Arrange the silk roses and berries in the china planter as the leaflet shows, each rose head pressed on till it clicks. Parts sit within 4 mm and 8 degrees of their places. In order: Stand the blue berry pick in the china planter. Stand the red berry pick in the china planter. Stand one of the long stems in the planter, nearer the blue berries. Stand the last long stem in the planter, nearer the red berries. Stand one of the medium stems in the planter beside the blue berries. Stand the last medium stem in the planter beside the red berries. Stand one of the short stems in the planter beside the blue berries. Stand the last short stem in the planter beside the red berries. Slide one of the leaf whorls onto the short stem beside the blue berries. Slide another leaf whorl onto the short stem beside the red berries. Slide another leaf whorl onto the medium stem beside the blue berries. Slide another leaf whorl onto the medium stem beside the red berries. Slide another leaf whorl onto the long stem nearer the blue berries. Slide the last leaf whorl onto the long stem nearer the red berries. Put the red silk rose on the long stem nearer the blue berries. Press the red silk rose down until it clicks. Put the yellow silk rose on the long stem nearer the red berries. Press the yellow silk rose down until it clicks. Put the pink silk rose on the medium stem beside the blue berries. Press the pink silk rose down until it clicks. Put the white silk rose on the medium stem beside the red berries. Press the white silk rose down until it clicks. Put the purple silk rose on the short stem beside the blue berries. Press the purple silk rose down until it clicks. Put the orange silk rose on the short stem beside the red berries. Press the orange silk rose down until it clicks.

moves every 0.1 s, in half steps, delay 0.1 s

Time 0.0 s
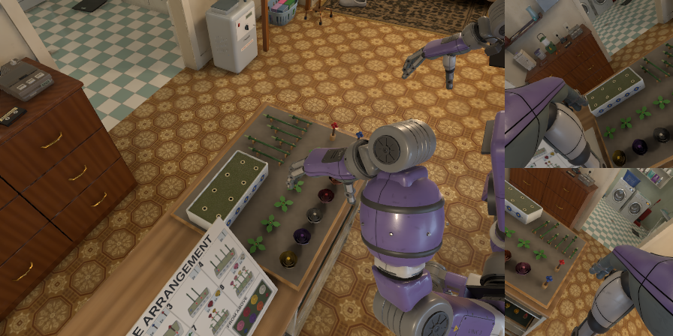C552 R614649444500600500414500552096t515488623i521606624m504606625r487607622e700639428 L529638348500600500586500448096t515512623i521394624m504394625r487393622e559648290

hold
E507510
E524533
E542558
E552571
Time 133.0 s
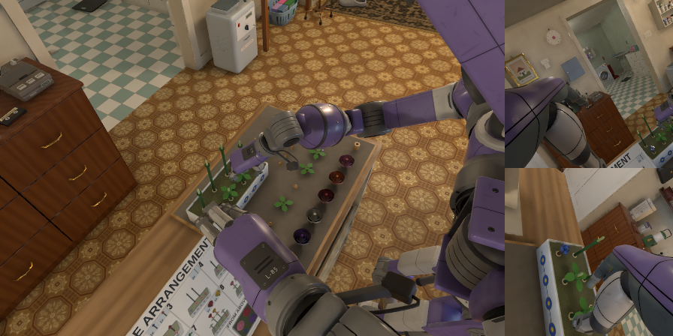C552 R487687389495597525402501478031t515515625i515579625m506543573r490540565e574664416 L494600300477588542560547436096t515512623i521394624m504394625r487393622e570605223

R515544401
R508554404r500500501
R504560409497500500500
R502568420e497510458
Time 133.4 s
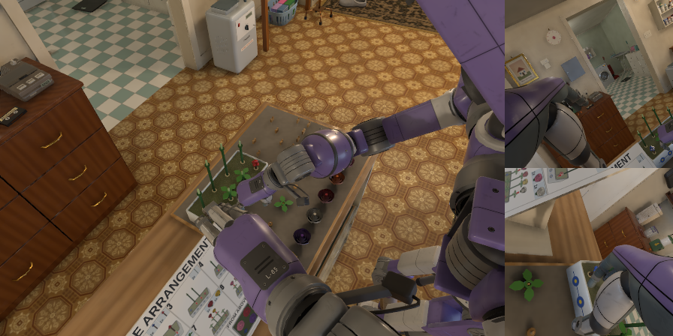C552 R490695370495597525402501478032t515514625i515579625m506544574r490540566e573668407 L494600300477588542560547436096t515512623i521394624m504394625r487393622e570605223

R502570437e490496483
R501564463e488490501
R501556484e493492507
R500532497e499496508
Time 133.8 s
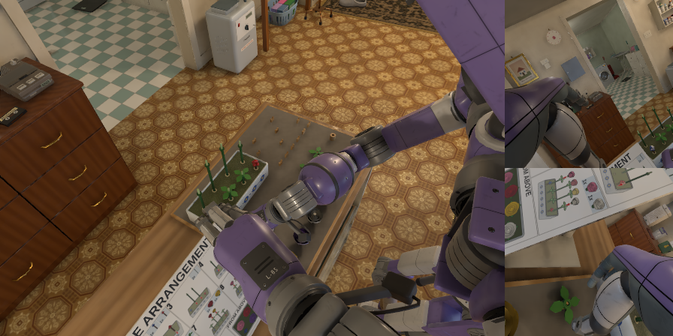C552 R490709356495597524402501478032t515514625i515579625m506544574r490540566e571669401 L494600300477588542560547436096t515512623i521394624m504394625r487393622e570605223

R500512500
hold
hold
R500512500t500503500i500498500
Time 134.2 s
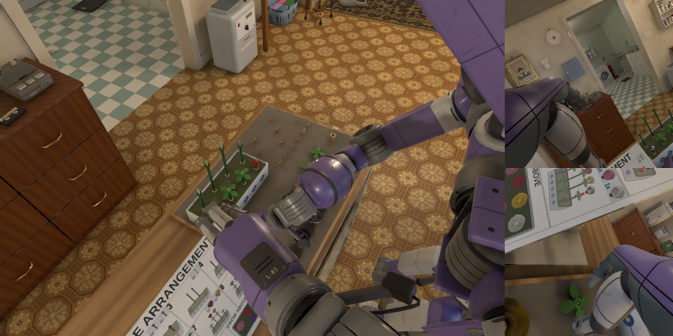C552 R490713356495597524402500478032t515514625i515579625m506544574r490540566e571668402 L494600300477588542560547436096t515512623i521394624m504394625r487393622e570605223

R501526502t500509500i500492500
R501528502t500512500i500488500
R500520500t500502500i500499500
R500510500t500503499i500498499m500500499r500500498
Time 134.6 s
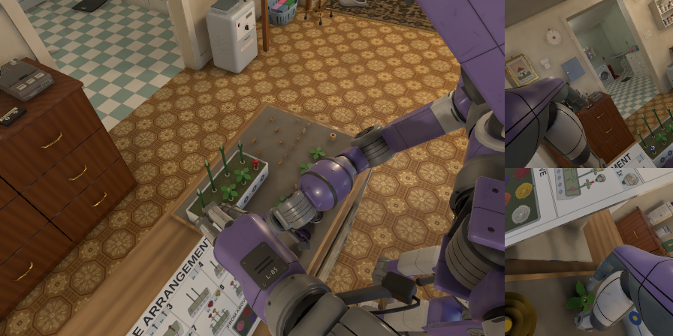C552 R490718356495597524402500478019t515523625i515570625m506544574r490540566e572669401 L494600300477588542560547436096t515512623i521394624m504394625r487393622e570605223

Rt500503500i500497500m500500501r500501500
Rt500503500i500496500m499500500
Rt500502500m500500499r500500499
Rt500503500i500498500m500500501r500500501
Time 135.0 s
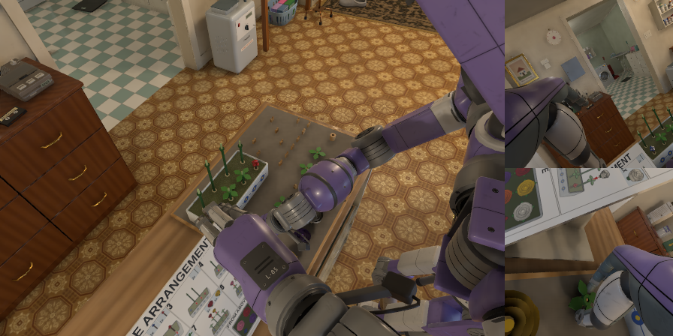C552 R491718356495597524402500478016t515525624i516569625m506543573r490540565e572670401 L494600300477588542560547436096t515512623i521394624m504394625r487393622e570605223

Rt500503499m501500500r500499500
Rm500500499r500500499
R500496500t500503499i500497499m500500497r500500498
R500482500t500502500r500500497
R498464501r500500498
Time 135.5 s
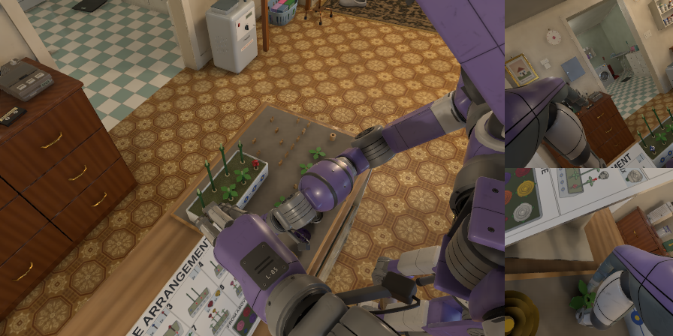C552 R491718356495597524402500478014t515526624i515568625m507543572r490540564e572670401 L494600300477588542560547436096t515512623i521394624m504394625r487393622e570605223

R491444504i500498500m500500499
R481426511
R468416520e460452523
R455414530e452434529
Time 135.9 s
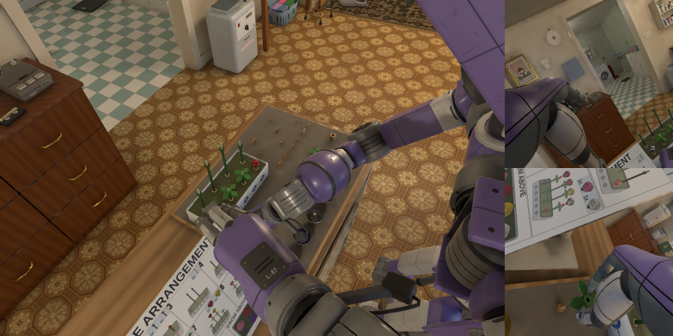C552 R488705358495597524402500478014t515526624i515568625m507543571r490540563e570667403 L494600300477588542560547436096t515512623i521394624m504394625r487393622e570605223

R448416534e452426529
R447416533e456426524
R445420537e459424519
R437422540e459410519
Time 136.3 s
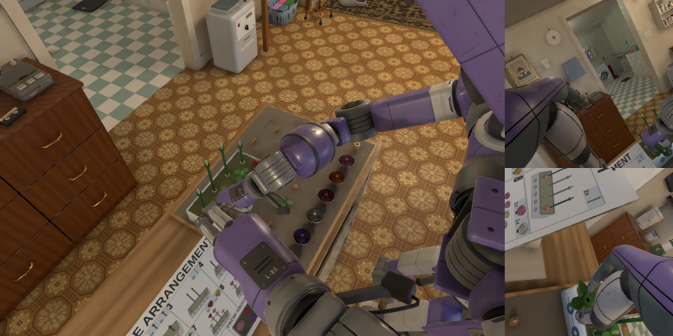C552 R477687365495597524402500478014t515526624i515568625m507543570r490540563e560652408 L494600300477588542560547436096t515512623i521394624m504394625r487393622e570605223

R432438543e464404511
R426452548e467406499
R421464551e471414484
R426482548e475432469
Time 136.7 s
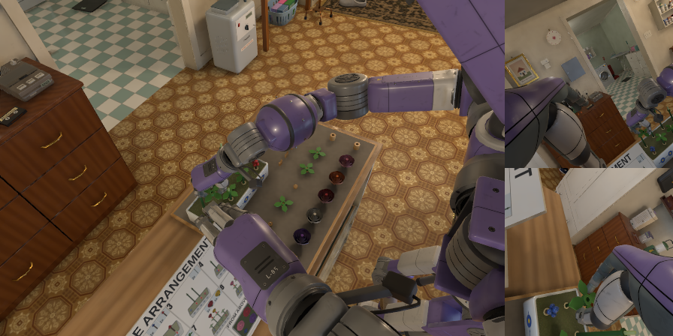C552 R462674374495597524402501478014t515526624i515568625m507543570r490540563e552632410 L494600300476588542560547436096t515512623i521394624m504394625r487393622e570604223

R447504533e484464467
R469522519e492494471
R489528508e498510484
R497520502e502508496
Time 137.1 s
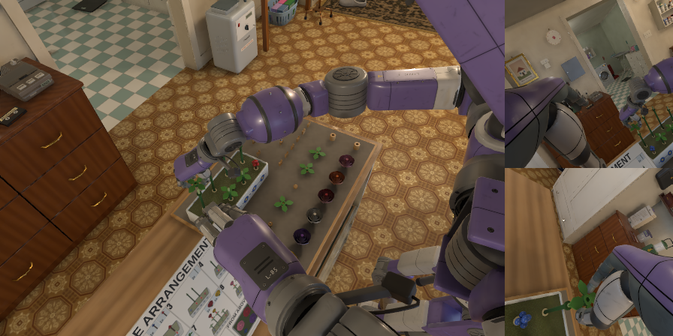C552 R452676381496597524402501478014t515526624i515568625m507543570r490540563e547623403 L494600300477588542560547436096t515512623i521394624m504394625r487393622e570605223

R500512500
hold
hold
hold
R502508499500500503500
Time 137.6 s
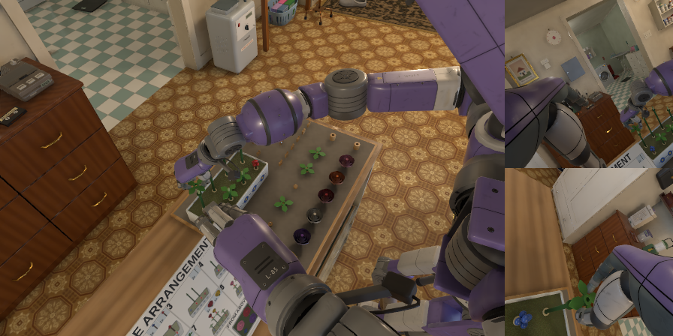C552 R452678381495597524402500478014t515526624i515568625m507543570r490540563e547625403 L494600300477588542560547436096t515512623i521394624m504394625r487393622e570605223

R502514499
R500518500
R500516500
R502518499
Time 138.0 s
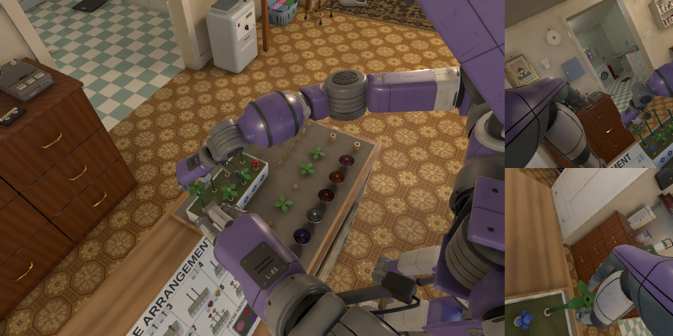C552 R452680381494597523402499478014t515526624i515568625m507543570r490540563e548626403 L494600300477588542560547436096t515512623i521394624m504394625r487393622e570605223

R500520500
R500520500
R500516500
R500512500
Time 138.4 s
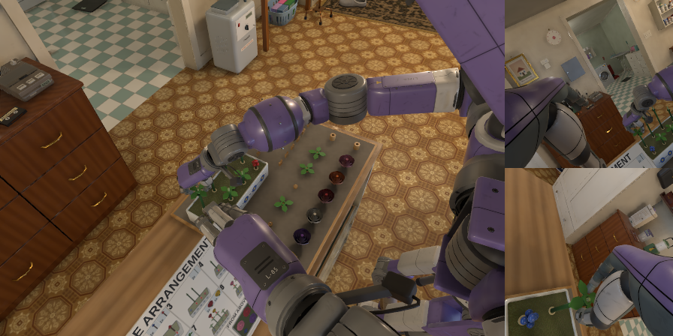C552 R452684380494597523402499478014t515526624i515568625m507543570r490540563e548628402 L494600300477588542560547436096t515512623i521394624m504394625r487393622e570605223

hold
hold
hold
R500498500i500499500
Rt499500500i500499500
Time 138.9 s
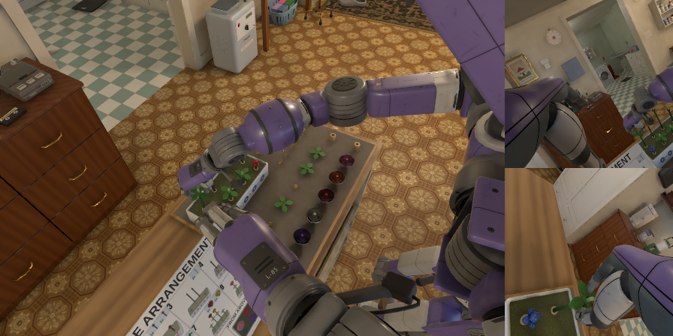C552 R452685380494597523402499478014t515526624i515568625m507543570r490540563e548629402 L494600300477588542560547436096t515512623i521394624m504394625r487393622e570605223

R500498500t500499500i500501500
R501494502t500498500i500502500
R501476502t500497500i500503500
R507456503t500497500i500503500
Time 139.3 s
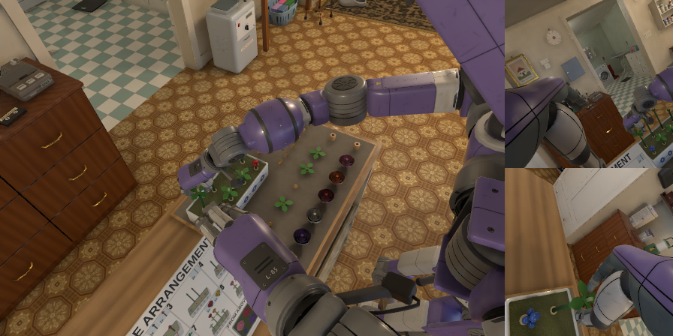C552 R453684381494597523402499478016t515525624i515569625m507543570r490540563e548629402 L494600300477588542560547436096t515512623i521394624m504394625r487393622e570605223

R537452511499498498500t500491500i500508500m500500502r500500501
R571464523499496498500t501491500i500508500r500500502
R596480532499496498500i500507500m500500503r500500503e550496619
R608492534496496498500t500496500e560498612
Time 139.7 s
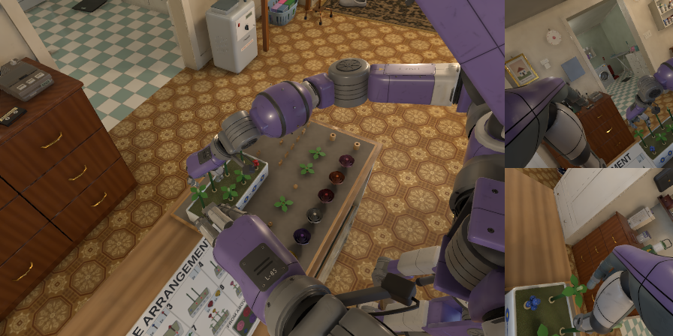C552 R465675385493597523403499476030t515516624i515578626m507543573r490540564e554626421 L494600300477588542560547436096t515512623i521394624m504394625r487393622e570605223

R612500533498494497500
R610502535498494497500
R608510541498496497500
R606518550498496497500
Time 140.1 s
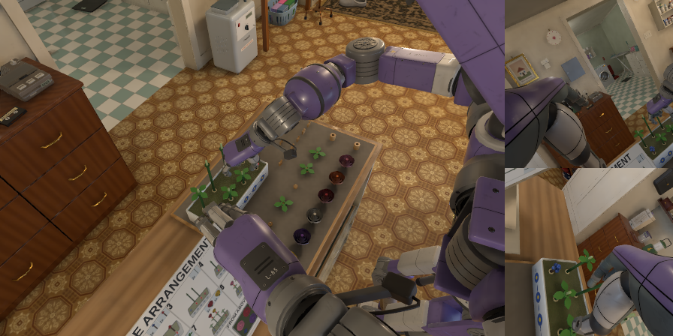C552 R485675391492597521404498473032t515514624i515579625m507543574r490540566e565626437 L494600300477588542560547436096t515512623i521394624m504394625r487393622e570605223

R599526557498494497500e589506570
R591534563498494497500m500500501e593504562
R586540569498496497500e598506555
R581546573498496497500e601506546
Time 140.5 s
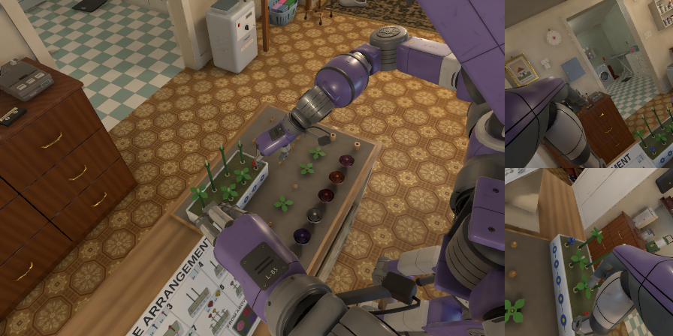C552 R505681403492598520405499469032t515514624i515579625m507543574r490540566e584628452 L494600300477588542560547436096t515512623i521394624m504394625r487393622e570605223

R576548573498494497500
R576548573498494497500
R576548573498496497500
R574546573499496498500
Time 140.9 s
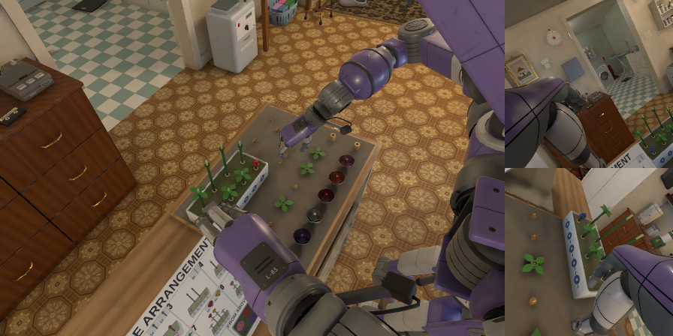C552 R522691419493598518406500466032t515514624i515579625m507543575r490540566e606629460 L494600300477588542560547436096t515512623i521394624m504394625r487393622e570604223

R574546573497496500500
R575548574497496500500
R565552567499496498500
R554560555499496498500
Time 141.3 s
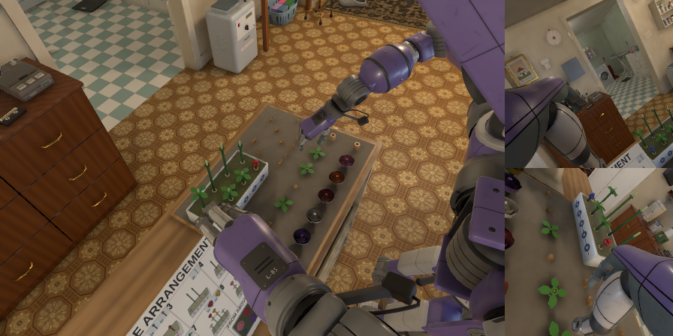C552 R538700434493598517407500463032t515514624i515579625m507543575r490540566e626627462 L494600300477588542560547436096t515512623i521394624m504394625r487393622e570604223

R537562538
R517556517
R505534504
hold
